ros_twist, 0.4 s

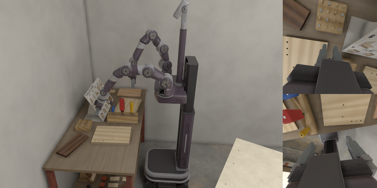R 342 -77 1062, 0 0 -100, 0 -100 0, 94. L 630 184 906, 36 1 -93, 2 -100 0, 21. Base. Camera 122 1761 1908, 7 -89 -45, -100 -8 0

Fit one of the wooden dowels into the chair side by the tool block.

right_twist: {linear: {x: 0.000, y: 0.000, z: 0.000}, angular: {x: 0.00, y: 0.00, z: 0.00}}
right_gripper: {position: 0.094}
left_twist: {linear: {x: 0.157, y: -0.013, z: -0.062}, angular: {x: 0.00, y: -0.31, z: 0.01}}
left_gripper: {position: 0.021}
cmd_vel: {linear: {x: 0.000, y: 0.000}, angular: {z: 0.000}}
